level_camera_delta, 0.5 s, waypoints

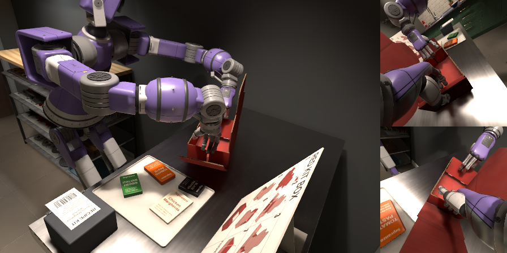R 65 486 649, -14 95 -27, 33 30 89, 0, tips 64 95 80, 23 80 104, 4 84 111, -12 78 105. L 148 486 897, 1 100 -1, 30 0 95, 23, tips 16 -32 123, 24 -70 125, 7 -70 125, -10 -43 58. Base. Camera 558, 3 50 86, 100 -5 0

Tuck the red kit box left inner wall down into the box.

R496512497496500503500t500501499i502503502r498503501 L514487515501500501506t499507502i499501500m499501500r500502507 B500500500
